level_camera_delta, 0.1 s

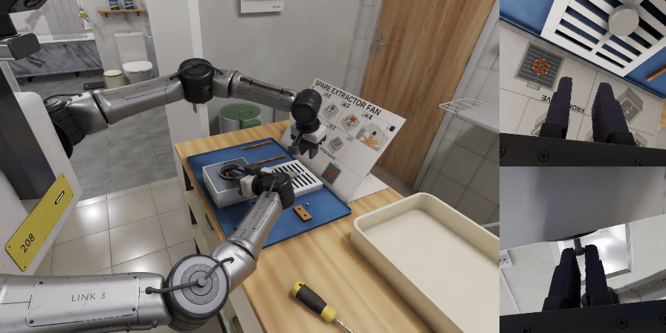R -29 494 661, -62 27 74, -77 0 -64, 9. L 194 465 754, 19 96 20, -72 0 69, 24. Base. Camera 598, 0 57 82, 100 -1 0

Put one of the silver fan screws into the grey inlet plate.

R500502500500500500491 L500500500
